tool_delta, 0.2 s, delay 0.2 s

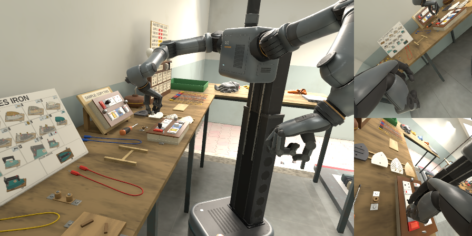R -110 331 1157, 0 100 1, 77 -1 64, 10, tips 17 32 123, 24 57 125, 6 60 124, -14 42 56. L 295 262 535, 0 100 0, 95 0 -32, 11, tips 17 -27 108, 26 -66 109, 6 -44 75, -13 -40 67. Base. Camera 463, 2 30 95, 100 -6 0

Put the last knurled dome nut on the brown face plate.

R404494520500499466490t502515496i499491497m500495498r500500500 L500500500500500500500t500500500i500500500m500500500r500500500 B500500500
